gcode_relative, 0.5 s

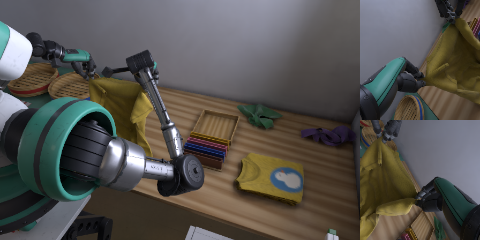R 472 -115 1130, 20 -1 -98, 85 50 17, 0, tips 14 42 125, 21 53 126, 2 50 126, -13 47 122, -27 49 109. L 475 122 1131, 21 -1 -98, -81 56 -18, 0, tips 16 -39 125, 22 -53 126, 7 -52 127, -12 -47 121, -28 -49 109. Base. Camera -257 -536 1680, 71 29 -65, 35 -94 -3

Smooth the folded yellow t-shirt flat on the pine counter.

T1 G91 G1 X-48.8 Y1.7 Z49.2 A-1.4 B-1.1 C5.3 S0.0
T2 G91 G1 X-49.6 Y0.7 Z47.7 A1.3 B-0.9 C-5.4 S0.0
